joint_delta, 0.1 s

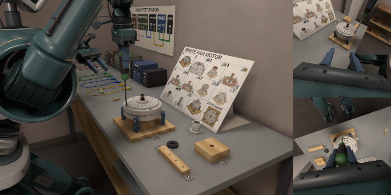R joints 146 14 -116 106 -39 73 74, 338 -16 265, 0 0 -100, 7 100 1, 29. L joints 93 104 -90 137 -50 48 -48, 324 230 193, 33 -77 -55, -92 -40 1, 48. Torso joints 322. Base. Camera 50 -731 436, 44 82 -36, 88 -47 0

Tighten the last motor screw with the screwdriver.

R543469447499552469756473 L501499501499500501502500 B500500500
